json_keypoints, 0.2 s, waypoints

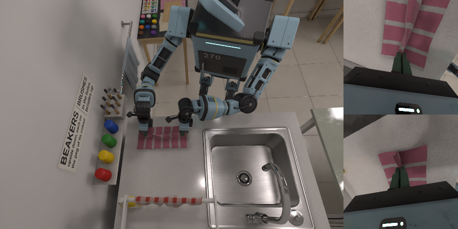R 586 -302 952, 34 -4 -94, -90 -31 -31, 2. L 519 -97 953, 31 -3 -95, -90 -32 -29, 2. Base. Camera 870 84 1975, -39 -24 -89, -34 94 -11
{"right": {"points": [545.1, -297.5, 1065.2, 595.8, -298.2, 955.9, 575.9, -305.2, 949.0]}, "left": {"points": [481.5, -93.4, 1066.5, 508.8, -100.2, 949.4, 528.9, -93.1, 955.7]}, "base": [0.0, 0.0, 0.000]}

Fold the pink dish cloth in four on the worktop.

{"right": {"points": [533.1, -301.7, 1056.4, 592.4, -298.9, 951.5, 572.4, -306.1, 942.5]}, "left": {"points": [469.1, -98.2, 1058.0, 506.0, -101.9, 943.3, 526.2, -94.8, 951.9]}}
